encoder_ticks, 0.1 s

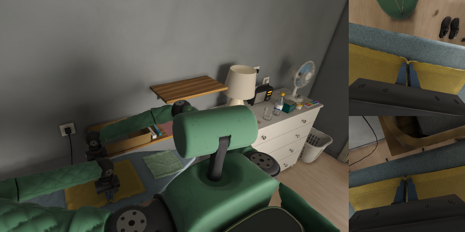R joints 89 5 -106 81 -89 74 78, 777 210 5, 0 0 -100, -3 -100 0, 6. L joints 92 57 -113 134 75 -74 77, 533 218 7, 0 0 -100, 4 100 0, 6. Torso joints 722. Base. Camera -256 344 975, 72 -45 -53, -50 -86 4
3066,2102,843,2968,1040,2887,2934,6,3096,2692,760,3571,2903,1205,2924,6,722,0,0,2048

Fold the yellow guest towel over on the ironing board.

3078,2105,853,2975,1050,2899,2930,2,3110,2697,774,3579,2926,1191,2922,7,723,0,0,2048
